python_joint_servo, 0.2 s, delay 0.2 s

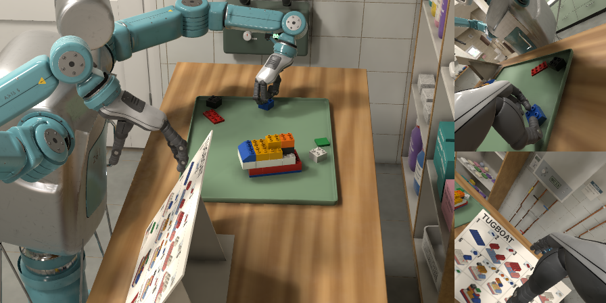R joints 52 124 5 113 123 -81 22, 370 -392 320, 0 0 -100, 100 0 0, 96, tips 15 -12 123, 21 106 124, 4 106 125. L joints 106 50 -95 58 127 -102 -111, 540 363 19, 0 0 -100, 52 85 0, 7, tips 18 -30 106, 18 -62 107, 6 -43 72. Torso joints 170. Base. Camera 619 -1457 1036, -9 84 -54, 100 10 -1
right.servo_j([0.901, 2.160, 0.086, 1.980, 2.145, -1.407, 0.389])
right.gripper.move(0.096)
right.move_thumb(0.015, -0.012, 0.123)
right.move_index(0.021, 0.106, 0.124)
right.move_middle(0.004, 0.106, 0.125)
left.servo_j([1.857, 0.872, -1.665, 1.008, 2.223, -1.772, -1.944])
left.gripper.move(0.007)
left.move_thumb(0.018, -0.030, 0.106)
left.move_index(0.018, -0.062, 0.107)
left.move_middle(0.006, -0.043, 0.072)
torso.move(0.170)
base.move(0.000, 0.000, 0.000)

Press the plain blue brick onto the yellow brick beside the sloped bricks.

left.servo_j([1.862, 0.873, -1.663, 1.011, 2.224, -1.777, -1.940])
left.gripper.move(0.004)
left.move_thumb(0.018, -0.031, 0.105)
left.move_index(0.018, -0.058, 0.106)
left.move_middle(0.006, -0.043, 0.067)
